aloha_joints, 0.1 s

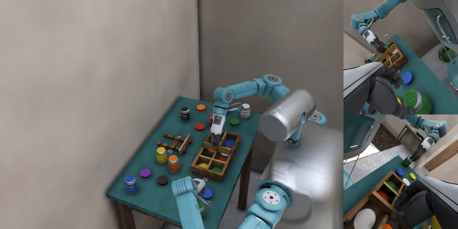R joints 108 38 -81 105 114 -70 -33, 467 -66 947, 1 -3 -100, -15 99 -3, 14, tips 14 32 124, 21 61 125, 4 61 125. L joints 109 88 -79 132 120 -70 -32, 372 266 947, 0 0 -100, -26 97 0, 56, tips 15 -11 124, 21 -83 126, 4 -83 125. Torso joints 177. Base. Camera -55 914 2004, 49 -61 -62, -82 -57 -8
[1.907, 1.543, -1.378, 2.304, 2.086, -1.214, -0.555, 0.59, 0.015, -0.011, 0.124, 0.021, -0.083, 0.126, 0.004, -0.083, 0.125, 1.885, 0.665, -1.410, 1.834, 1.984, -1.215, -0.571, 0.15, 0.014, 0.032, 0.124, 0.021, 0.061, 0.125, 0.004, 0.061, 0.125, 0.177, 0.000, 0.000, 0.000]

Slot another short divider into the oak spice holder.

[1.907, 1.543, -1.378, 2.304, 2.086, -1.214, -0.555, 0.59, 0.015, -0.011, 0.124, 0.021, -0.083, 0.126, 0.004, -0.083, 0.125, 1.898, 0.660, -1.421, 1.828, 1.977, -1.245, -0.563, 0.16, 0.015, 0.031, 0.124, 0.021, 0.062, 0.125, 0.004, 0.062, 0.125, 0.177, 0.000, 0.000, 0.000]
